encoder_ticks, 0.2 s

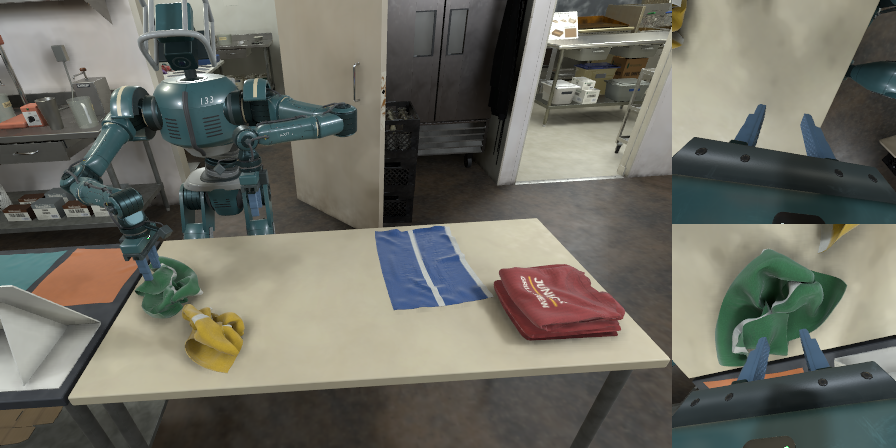R joints 66 14 -68 73 63 -97 143, 532 -63 895, 1 0 -100, 100 -2 1, 43. L joints 87 59 -87 128 84 -89 -21, 371 213 980, 8 0 -100, -100 0 -8, 50. Torso joints 416. Base. Camera 1353 438 1524, -85 1 -53, 4 100 -5
2801,2211,1276,2873,2761,946,3677,43,3036,2720,1055,3500,3008,1030,1806,50,416,0,0,2048

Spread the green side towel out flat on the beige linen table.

2783,2209,1281,2866,2745,963,3724,42,3036,2719,1055,3500,3008,1030,1806,50,416,0,0,2048
